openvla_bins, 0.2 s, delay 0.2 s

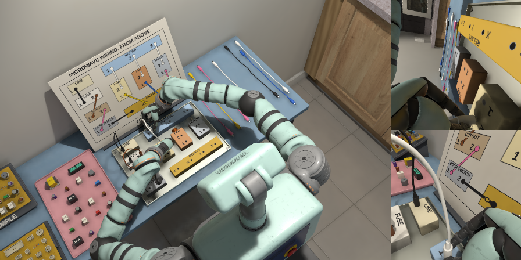R -172 -6 1415, -1 91 42, -90 -18 39, 4, tips 8 27 104, 14 50 105, 5 37 59. L -123 57 1377, -25 -4 97, -74 65 -16, 1, tips 12 -30 104, 13 -49 105, 6 -38 52. Base. Camera 1289, -6 -47 -88

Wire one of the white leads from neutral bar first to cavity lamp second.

128 128 128 128 128 128 41 128 129 128 128 127 128 128 128 128 128 128 128 128 128 128 0 128 128 128 128 128 128 128 128 128 128 128 128
